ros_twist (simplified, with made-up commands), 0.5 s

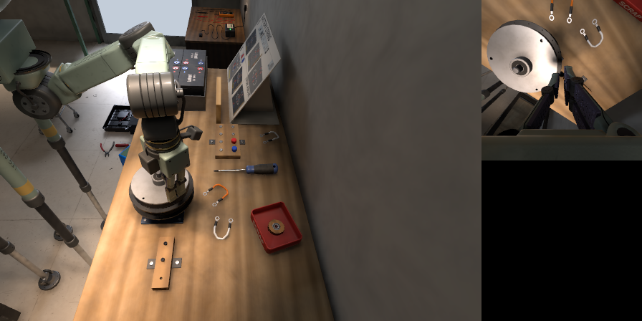R 598 -394 151, 0 0 -100, 58 -82 0, 8. Camera 649 -766 636, 18 66 -73, 98 -19 7

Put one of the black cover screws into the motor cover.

twist: {linear: {x: 0.045, y: 0.107, z: -0.013}, angular: {x: 0.01, y: -0.01, z: 1.23}}
gripper: {position: 0.005}
